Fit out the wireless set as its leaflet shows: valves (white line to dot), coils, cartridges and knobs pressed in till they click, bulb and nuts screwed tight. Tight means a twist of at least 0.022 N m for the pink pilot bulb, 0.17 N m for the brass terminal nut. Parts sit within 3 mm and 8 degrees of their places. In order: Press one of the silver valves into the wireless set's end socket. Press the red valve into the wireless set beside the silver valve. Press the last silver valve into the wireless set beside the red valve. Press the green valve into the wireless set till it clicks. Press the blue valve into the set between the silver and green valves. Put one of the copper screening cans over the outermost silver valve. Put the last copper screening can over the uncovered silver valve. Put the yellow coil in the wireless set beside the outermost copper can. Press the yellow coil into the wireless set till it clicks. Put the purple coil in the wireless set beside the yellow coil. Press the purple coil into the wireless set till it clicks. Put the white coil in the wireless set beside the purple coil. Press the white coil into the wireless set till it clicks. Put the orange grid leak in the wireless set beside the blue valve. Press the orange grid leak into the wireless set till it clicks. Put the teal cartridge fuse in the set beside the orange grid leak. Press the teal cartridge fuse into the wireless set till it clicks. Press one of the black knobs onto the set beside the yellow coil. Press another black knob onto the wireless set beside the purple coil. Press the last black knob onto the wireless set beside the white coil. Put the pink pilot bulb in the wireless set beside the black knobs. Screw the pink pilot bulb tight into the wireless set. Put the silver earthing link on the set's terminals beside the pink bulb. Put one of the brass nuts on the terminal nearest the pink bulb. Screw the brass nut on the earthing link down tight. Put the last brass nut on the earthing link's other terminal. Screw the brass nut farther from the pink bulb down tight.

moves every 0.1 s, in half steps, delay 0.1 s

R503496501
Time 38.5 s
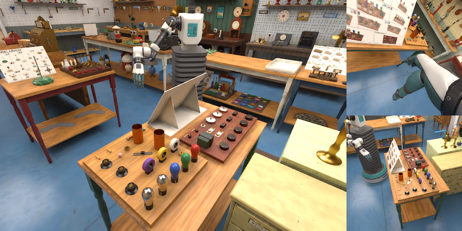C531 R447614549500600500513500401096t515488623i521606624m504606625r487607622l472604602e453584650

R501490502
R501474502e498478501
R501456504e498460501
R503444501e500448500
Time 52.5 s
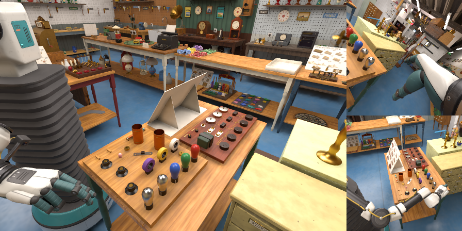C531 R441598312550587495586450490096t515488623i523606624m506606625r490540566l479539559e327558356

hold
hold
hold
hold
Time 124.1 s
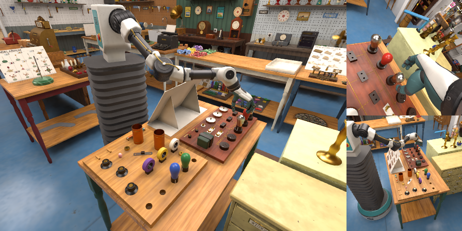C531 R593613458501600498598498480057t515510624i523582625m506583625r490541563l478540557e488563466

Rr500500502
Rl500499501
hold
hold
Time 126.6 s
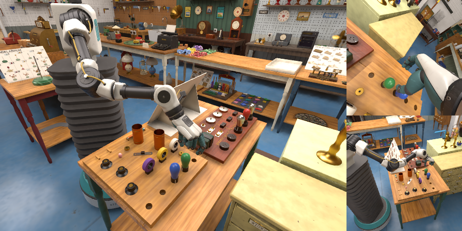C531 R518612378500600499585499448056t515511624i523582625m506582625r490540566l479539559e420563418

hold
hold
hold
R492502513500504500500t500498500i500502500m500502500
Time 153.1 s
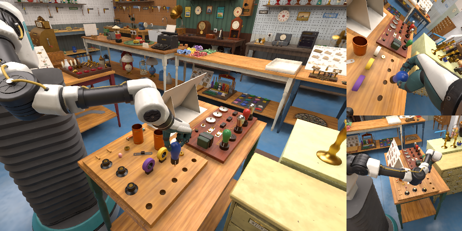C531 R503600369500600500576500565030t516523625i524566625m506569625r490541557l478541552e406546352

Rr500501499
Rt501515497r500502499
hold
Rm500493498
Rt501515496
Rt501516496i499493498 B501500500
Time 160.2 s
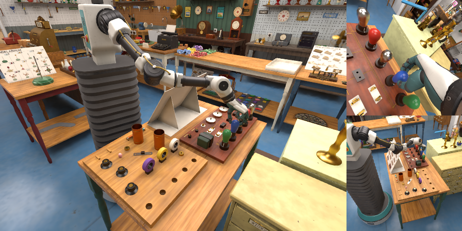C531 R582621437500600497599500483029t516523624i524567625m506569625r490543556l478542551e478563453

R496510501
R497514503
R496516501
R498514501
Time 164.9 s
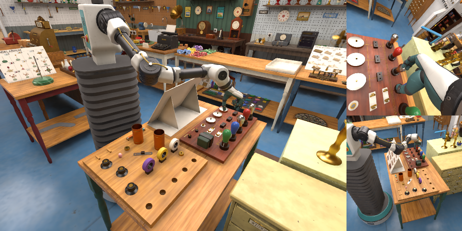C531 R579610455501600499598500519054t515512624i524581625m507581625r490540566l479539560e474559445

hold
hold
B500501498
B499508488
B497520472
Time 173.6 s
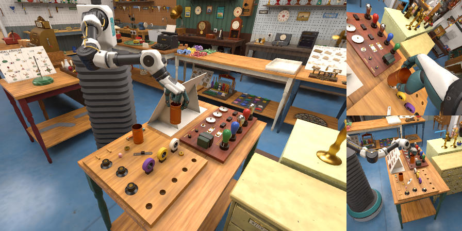C531 R509591426500600500596500473047t515515624i524577625m506578625r490542556l478542551e411547461

B544512524
B542511522
R497498503 B537510519
B532508517
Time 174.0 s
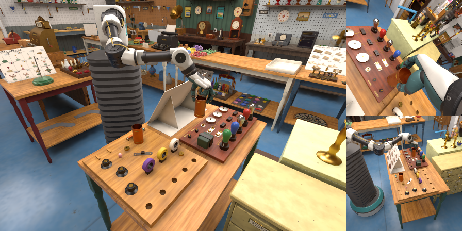C531 R539591441500600500598500480047t515515624i524577625m506578625r490542556l478542551e437546470

B525506513
B516504509
B507502504
B505501503
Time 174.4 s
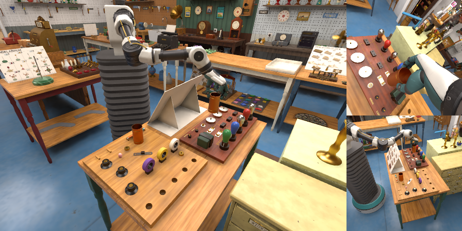C531 R556591452499600500599501484047t515515624i524577625m506578625r490542556l478542551e452545475

B511501506
B520501510
B529502515
B536502519
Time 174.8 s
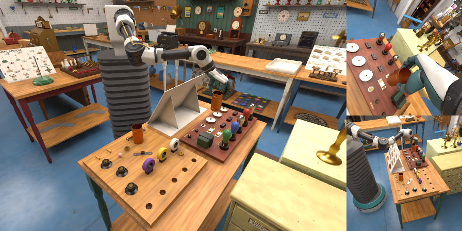C531 R560590455501600500599499485047t515515624i524577625m506578625r490542556l478542551e460546478

B541503522
B543503523
B545503524
B544503523
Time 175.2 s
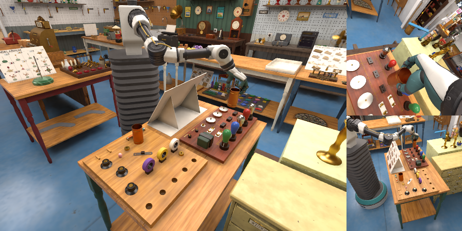C531 R588591470500600500600500492047t515515624i524577625m506578625r490542556l478542551e484546486

B541504522
B536503520
B530502517
B524502513
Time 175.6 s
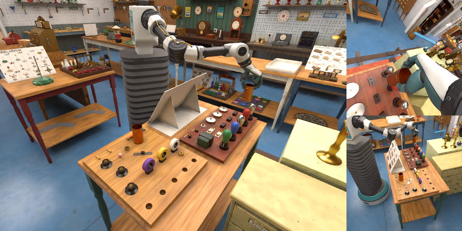C531 R613591487499600500600501499047t515515624i524577625m506578625r490542556l478542551e508546495

B515501508
hold
hold
hold
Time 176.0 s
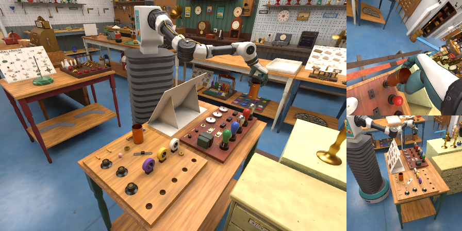C531 R623591494499600500600501501047t515515624i524577625m506578625r490542556l478542551e517545499

hold
hold
hold
R504508492
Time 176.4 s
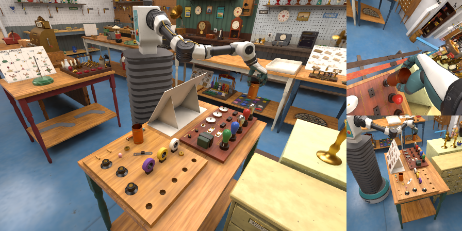C531 R622591493500600500600500501047t515515624i524577625m506578625r490542556l478542551e517546499

R504518482
R504522480
R502518487
R500508494i501495499m499495499r499501500
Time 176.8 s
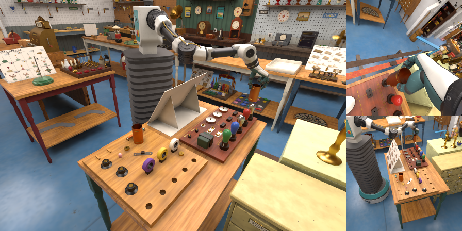C531 R623595491500600500600500501047t515515624i524577625m506578625r490542556l478542551e519549502

hold
hold
hold
hold
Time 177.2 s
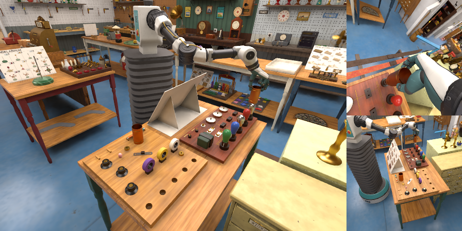C531 R624596490500600500600500501047t515515624i525576625m506578625r490543556l478542551e520550503

hold
R501510502496500501500
R503526503494500502500
R504544505
R501550502496498501500
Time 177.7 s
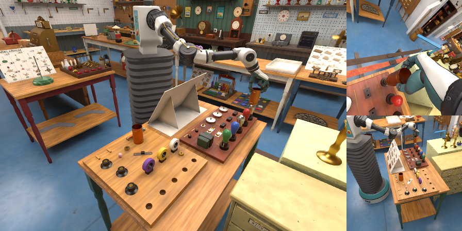C531 R624600489499600498600501501047t515515624i525576625m506578625r490543556l478542551e521552505

R497556503
R497554503500500500500
R496554501
R496550501
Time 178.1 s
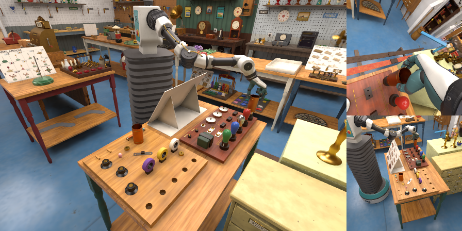C531 R624612489498600498600502502047t515515624i525576625m506578625r490543556l478542551e523557511

R497542503
R497532503
R499516503
hold
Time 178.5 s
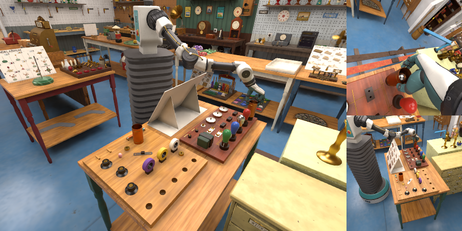C531 R625621489498600498600502502047t515515624i525576625m506578625r490543556l478542551e526561515

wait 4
R496494501
hold
R496492501
hold
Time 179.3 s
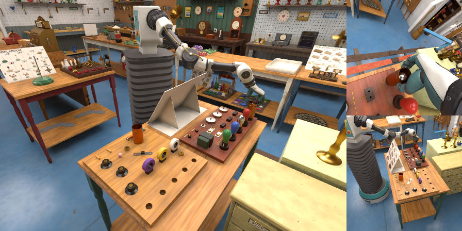C531 R625621489498600498600502502047t515515624i525576625m506578625r490543556l478542551e526561516

hold
hold
R494496502
R495498504
R495500504
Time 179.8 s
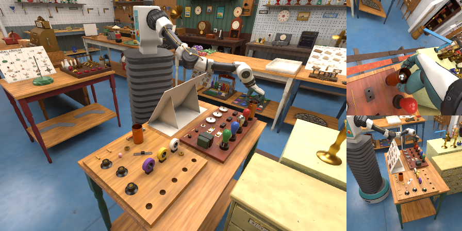C531 R624621489498600498600502502047t515515624i525576625m506578625r490543556l478542551e526561516

R495504504
R495504504
R497506503
R497504503t502511499i498495500
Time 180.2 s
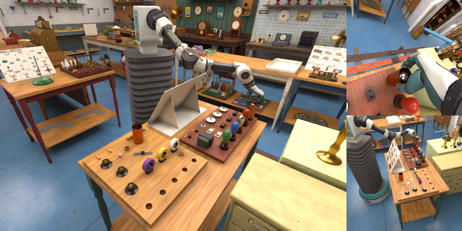C531 R624622490498600498600502502047t515515624i525576625m506578625r490543556l478542551e526561516

R496504501
R496504501
R497504503
R497504503t500510499i500494499
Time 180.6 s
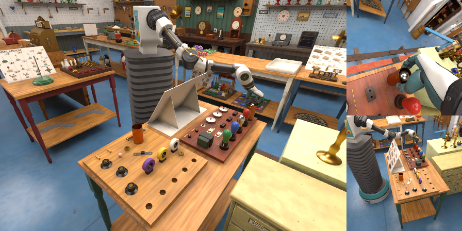C531 R624624489498600498600502502047t516516624i524577626m505578625r490543556l478542551e526562517

R497504503
R497504503
R497504503
R496504501
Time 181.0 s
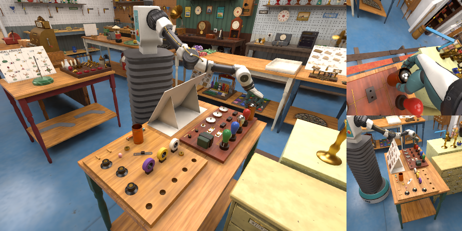C531 R624626490498600498600502502047t516515624i524576625m505578625r490543556l478542551e527562518

hold
hold
R497500503t499511499m501496500
hold
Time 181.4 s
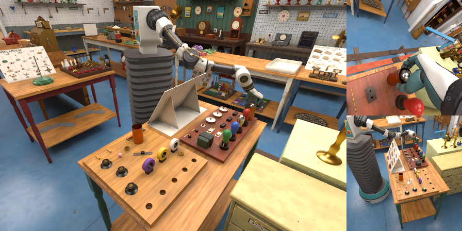C531 R624627489499600497600501502047t515515624i524576625m505578625r490543556l478542551e528562519

hold
R497496503
hold
hold
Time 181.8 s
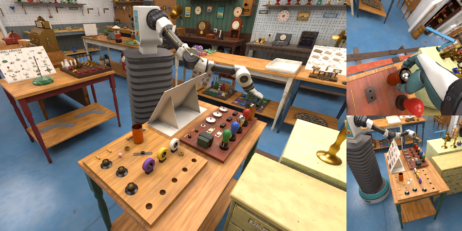C531 R624627489499600497600501502047t514515625i524576625m506578626r490543556l478542551e528562519

Rt502511498i499496499
R497496503
hold
hold
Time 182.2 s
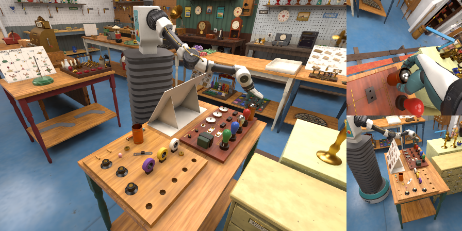C531 R624627489498600498600502502047t515515624i524577625m506578626r490543556l478542551e528562519

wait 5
Rt501508499i500496500m500496499
Rt500503500i500498500m500498500
R495498504t500499500i500501500m500501500
Rt500497500i500503500m500503500
Rt500496500i500505500m500505500
